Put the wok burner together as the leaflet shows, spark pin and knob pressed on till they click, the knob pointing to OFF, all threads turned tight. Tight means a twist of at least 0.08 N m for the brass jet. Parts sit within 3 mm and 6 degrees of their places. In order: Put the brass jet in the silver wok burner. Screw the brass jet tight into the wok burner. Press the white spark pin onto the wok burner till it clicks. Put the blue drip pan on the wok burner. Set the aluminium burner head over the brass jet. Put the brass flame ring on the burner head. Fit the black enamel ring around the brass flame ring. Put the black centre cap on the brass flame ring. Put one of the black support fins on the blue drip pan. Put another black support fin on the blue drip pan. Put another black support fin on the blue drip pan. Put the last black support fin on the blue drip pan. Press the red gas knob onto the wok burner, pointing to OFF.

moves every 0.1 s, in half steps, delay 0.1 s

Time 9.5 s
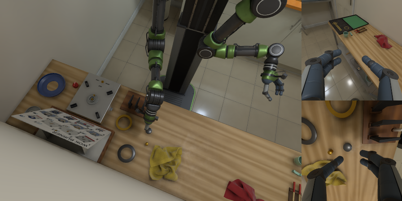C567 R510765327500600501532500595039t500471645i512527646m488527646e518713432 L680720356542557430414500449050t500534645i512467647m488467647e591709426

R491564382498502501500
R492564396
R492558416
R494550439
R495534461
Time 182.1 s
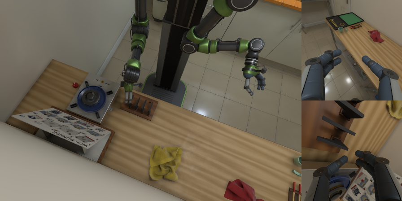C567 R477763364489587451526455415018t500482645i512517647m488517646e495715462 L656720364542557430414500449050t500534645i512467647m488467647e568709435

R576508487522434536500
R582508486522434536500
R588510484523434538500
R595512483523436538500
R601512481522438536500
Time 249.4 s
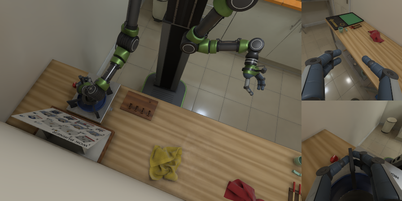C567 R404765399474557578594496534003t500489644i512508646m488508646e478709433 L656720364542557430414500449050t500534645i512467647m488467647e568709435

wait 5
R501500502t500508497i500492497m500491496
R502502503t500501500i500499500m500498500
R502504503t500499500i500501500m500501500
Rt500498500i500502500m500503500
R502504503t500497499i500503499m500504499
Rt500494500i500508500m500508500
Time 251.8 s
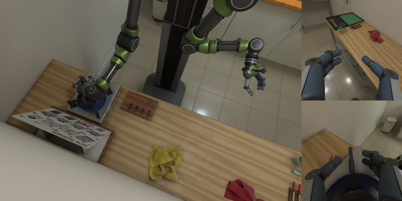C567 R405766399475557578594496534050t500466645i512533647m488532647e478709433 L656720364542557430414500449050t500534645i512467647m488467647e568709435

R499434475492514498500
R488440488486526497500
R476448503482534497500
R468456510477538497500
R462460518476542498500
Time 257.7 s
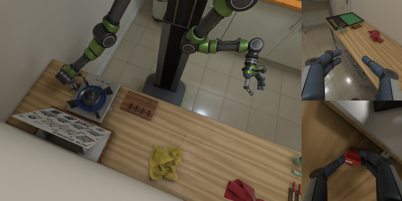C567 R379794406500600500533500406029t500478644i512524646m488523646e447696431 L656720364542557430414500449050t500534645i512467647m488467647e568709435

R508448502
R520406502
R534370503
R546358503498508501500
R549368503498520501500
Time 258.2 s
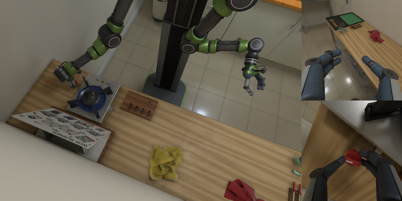C567 R380783406500600500533500406029t500478644i512524646m488523646e455702435 L656720364542557430414500449050t500534645i512467647m488467647e568709435

R546392503494534506500
R539416502486544515500
R537432503474552527500
R536442506463554536500
R539446507456556540500
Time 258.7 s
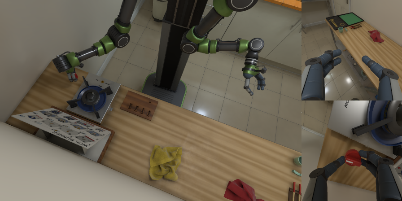C567 R388762406492600494512495401029t500478644i512524646m488523646e465708441 L656720364542557430414500449050t500534645i512467647m488467647e568709435

R539448507451556539500
R538452505450560533500
R535456504447562525500
R534462505447566516500
R533468504447566509500t500535481i500467485
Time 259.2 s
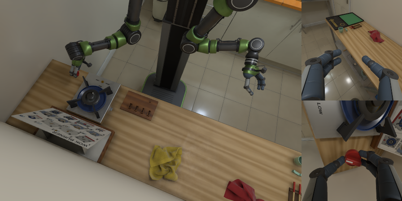C567 R395752406462588473478463410029t500478644i512524646m488523646e481714453 L656720364542557430414500449050t500534645i512467647m488467647e568709435

R533472504447568501500
R533474504448568494500
R535476504450570486500
R535480504451568480500
R534484503453568477500
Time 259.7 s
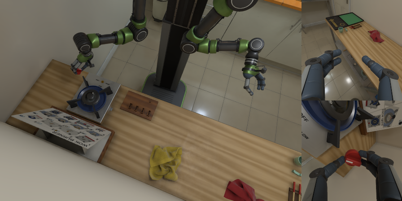C567 R400746406446577466444437446029t500478644i512524646m488523646e491715460 L656720364542557430414500449050t500534645i512467647m488467647e568709435

R534488503455568471500
R536490502459568466500
R536496502462568460500
R539500502466566455500
R539506502471566452500
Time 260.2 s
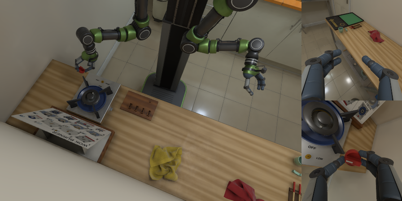C567 R407744406445578469419442498029t500478644i512524646m488523646e496715463 L656720364542557430414500449050t500534645i512467647m488467647e568709435

R540514501478564448500
R542522500488564444500
R541530499495562442500
R541536499506562440500
R541544499516560441500
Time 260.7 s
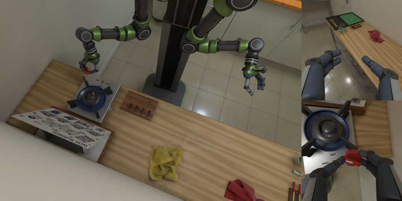C567 R415747406463590479413474543029t500478644i512524646m488523646e495715463 L656720364542557430414500449050t500534645i512467647m488467647e568709435

R539552500526558442500
R537554499526562450500
R535556500519570465500
R533554501509578480500
R532554502505582492500
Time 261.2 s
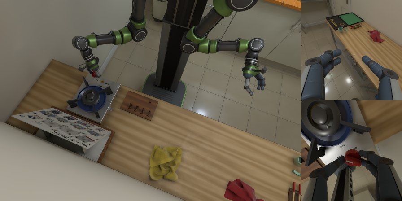C567 R423757406493600501433495574029t500478644i512524646m488523646e490715460 L656720364542557430414500449050t500534645i512467647m488467647e568709435

R529550501501580497500t500535482m500466484
R524546502500574500500
R520544502499560503500
R513542502499542503500
R508538502499526503500
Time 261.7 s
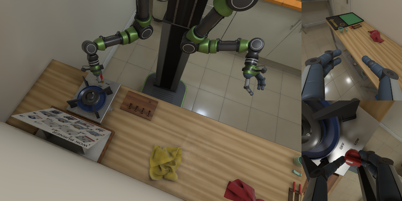C567 R428768407499600505479495598029t500478644i512524646m488523646e499715465 L656720364542557430414500449050t500534645i512467647m488467647e568709435

R505528501500514500500
R501518502
R501508502
R501504502
hold
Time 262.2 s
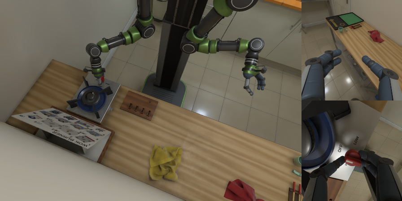C567 R429773407499600505491495599029t500478644i512524646m488523646e501715466 L656720364542557430414500449050t500534645i512467647m488467647e568709435

hold
hold
R502506499
R502512499501498497500
R502518499
R500520500
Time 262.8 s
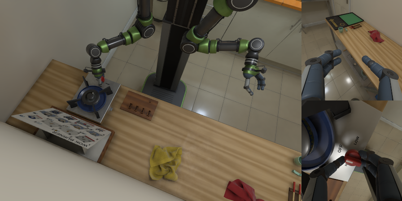C567 R429774406499600506491494599029t500478644i512524646m488523646e501715466 L656720364542557430414500449050t500534645i512467647m488467647e568709435

R501520502
R501522502
R501520502t500534483i500466484
R501522502
R501520502
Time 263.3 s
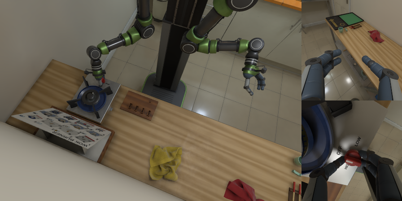C567 R429779406500600506490494599029t500478644i512524646m488523646e501715466 L656720364542557430414500449050t500534645i512467647m488467647e568709435

R501522502
R501528502
R501534502502500499500t500536480i500468487m500468486
R501536502
R501536502
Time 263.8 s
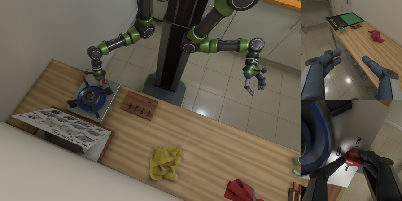C567 R429780406500600505490495599028t500478643i512524646m488523646e500715466 L657721364542557429414500449050t500534645i512467647m488467647e568709435

hold
R501532502
R502522503
R500512504
R500504504
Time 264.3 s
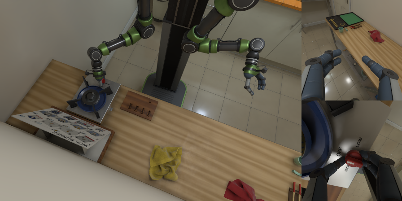C567 R429780406499600506490494599028t500480642i512526646m488525646e500715465 L657721364542557430414500449050t500534645i512467647m488467647e568709435

R500498504
R502498503
hold
hold
hold
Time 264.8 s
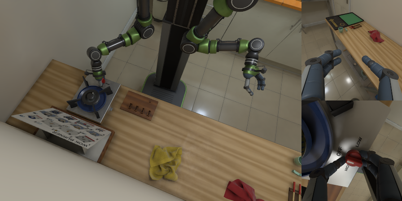C567 R429780406500600506490494599028t500480642i512525646m488525646e500715466 L656720364542557430414500449050t500534645i512467647m488467647e568709435

R500498504
R500496504
hold
R501494502
hold
hold
hold
R501498502
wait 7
Rt500525488i500476491m500476491
R501496502t500508497i500493498m500493498
R502494503t500499500i500501500m500501500
Rt500498500i500502500m500502500
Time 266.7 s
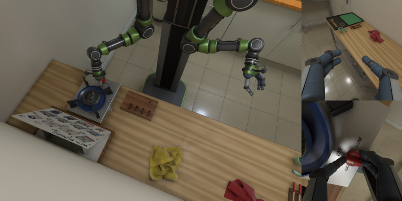C567 R429780406500600506490494599030t500479643i512526647m488525647e500715466 L656720364542557430414500449050t500534645i512467647m488467647e568709435

Rt500497500i500503500m500503500
R501496502t500497500i500504500m500505500
Rt500492502i500506500m500507500
Rt500491502m500505500
Rt500493502i500503500
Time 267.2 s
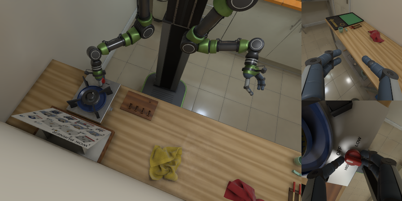C567 R429779406500600506490494599040t500473643i512530647m488530647e500715466 L656720364542557430414500449050t500534645i512467647m488467647e568709435

hold
hold
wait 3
R501492502
R501466502
R497434502498500501500
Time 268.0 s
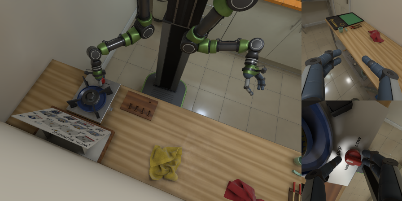C567 R429778406500600506490494599050t500466645i512533647m488533647e500715466 L656720364542557430414500449050t500534645i512467647m488467647e568709435

R479408503492500510500
R460394508484500519500
R448388522479500527500
R448386538475500532500
R462388560475500532500
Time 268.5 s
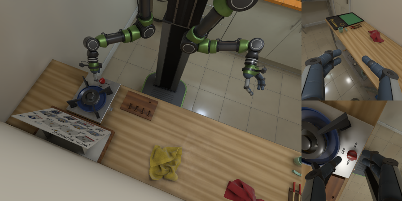C567 R423760408490600498490501600050t500466645i512533647m488533647e502715466 L656720364542557430414500449050t500534645i512467647m488467647e568709435

R480394580473500533500
R504406596473500533500
R526422606473500533500
R549440606474500530500
R562458596477500528500
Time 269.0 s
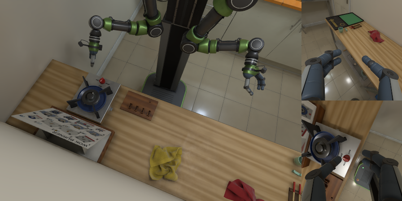C567 R421741424469593479488518598050t500466645i512533647m488533647e516713467 L656720364542557430414500449050t500534645i512467647m488467647e568709435

R562474572481500523500
R554486551485500518500
R537494531490500511500
R523498519494500506500
hold
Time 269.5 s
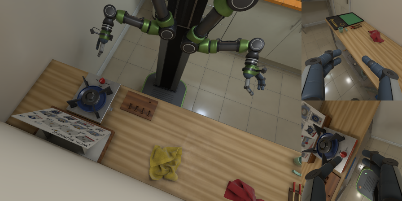C567 R431736436457585469485527595050t500466645i512533647m488533647e535706456 L657721364542557430414500449050t500534645i512467647m488467647e568709435

R506502506
hold
hold
hold
hold
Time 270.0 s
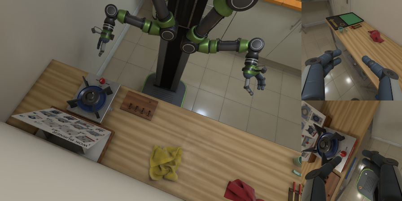C567 R432737437457584468485528595050t500466645i512533647m488533647e537705454 L656720364542557430414500449050t500534645i512467647m488467647e568709435

hold
hold
R498500501
hold
hold
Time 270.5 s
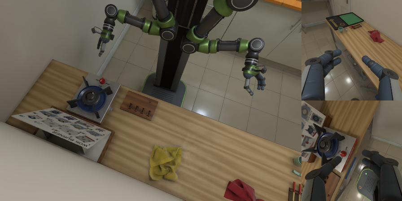C567 R432737437457584468485528595050t500466645i512533647m488533647e537705454 L656720364542557430414500449050t500534645i512467647m488467647e568709435

hold
hold
hold
hold
hold
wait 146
done
